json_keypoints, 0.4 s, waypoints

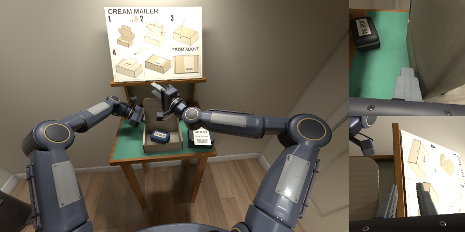R 590 28 281, 79 61 11, -13 -1 99, 30. L 602 56 61, -11 -83 -55, -99 12 0, 0. Camera 58 -8 596, 74 -7 -67, -9 -100 0
{"right": {"points": [495.1, -44.6, 268.7, 592.8, 28.4, 256.9, 586.5, 27.9, 306.1]}, "left": {"points": [614.7, 155.1, 127.7, 592.1, 57.2, 61.3, 611.9, 54.7, 61.3]}}

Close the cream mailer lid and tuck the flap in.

{"right": {"points": [497.7, -31.0, 260.9, 596.8, 40.8, 256.5, 586.7, 40.7, 305.1]}, "left": {"points": [610.6, 154.3, 127.5, 587.6, 56.5, 61.1, 607.4, 53.9, 61.1]}}
